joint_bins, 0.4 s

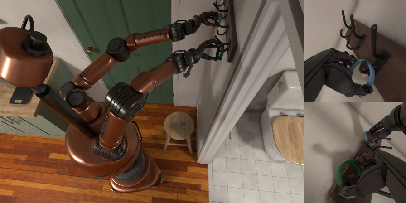R joints -31 22 -24 101 -141 27 53, 645 -197 1609, 70 -68 -21, 69 72 0, 59, tips 13 5 104, 18 77 105, 3 77 105, -10 72 102. L joints 1 74 75 48 -142 42 141, 786 -53 1610, 70 -69 -20, -70 -71 0, 59, tips 13 -5 104, 18 -76 106, 3 -76 106, -10 -71 102. Torso joints 489. Camera 96 -536 2317, 22 43 -88, 78 -62 -10

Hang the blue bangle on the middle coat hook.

140 133 137 137 98 148 150 141 128 128 128 128 128 128 128 128 128 128 128 128 135 134 127 139 101 123 158 139 128 128 128 128 128 128 128 128 128 128 128 128 128
